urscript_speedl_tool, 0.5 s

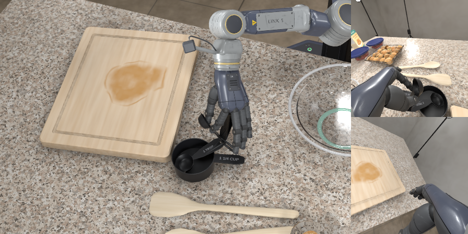R -179 1008 1338, 0 100 0, -93 0 -36, 96, tips 15 -12 123, 21 106 124, 4 106 125, -13 107 122, -28 104 102. L -31 1122 818, -39 90 -18, -40 2 92, 52, tips 20 -32 126, 20 -59 127, 4 -139 114, -16 -134 108, -36 -120 90. Camera 1264, -9 80 60, 99 11 0

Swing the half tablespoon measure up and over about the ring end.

speedl(in_tool([0.000, 0.000, 0.000, 0.00, 0.00, 0.00]), a=5) # right
rq_move(0) # right
set_thumb([0.000, 0.000, 0.000]) # right
set_index([0.000, 0.000, 0.000]) # right
set_middle([0.000, 0.000, 0.000]) # right
set_ring([0.000, 0.000, 0.000]) # right
set_little([0.000, 0.000, 0.000]) # right
speedl(in_tool([-0.033, -0.002, -0.018, -0.01, 0.49, -0.01]), a=5) # left
rq_move(156) # left
set_thumb([0.000, 0.000, 0.000]) # left
set_index([0.000, 0.000, 0.000]) # left
set_middle([0.000, 0.000, 0.000]) # left
set_ring([0.000, 0.000, 0.000]) # left
set_little([0.000, 0.000, 0.000]) # left
